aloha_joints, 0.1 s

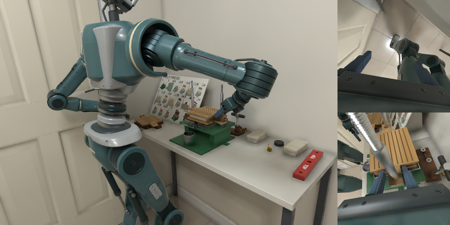R joints 44 68 -65 104 -63 55 -76, 399 -204 916, 0 74 -67, 100 -1 0, 43. L joints -49 19 3 125 -159 76 -156, 119 270 716, -3 -11 -99, 29 -95 9, 110. Torso joints 452. Base. Camera -377 -803 1239, 59 75 -30, 77 -63 -7
[-0.850, 0.333, 0.044, 2.173, -2.767, 1.326, -2.721, 1.00, 0.766, 1.178, -1.138, 1.807, -1.093, 0.957, -1.326, 0.39, 0.452, 0.000, 0.000, 0.000]

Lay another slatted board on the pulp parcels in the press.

[-0.850, 0.333, 0.045, 2.173, -2.767, 1.326, -2.721, 1.00, 0.764, 1.178, -1.137, 1.804, -1.089, 0.957, -1.330, 0.42, 0.452, 0.000, 0.000, 0.000]
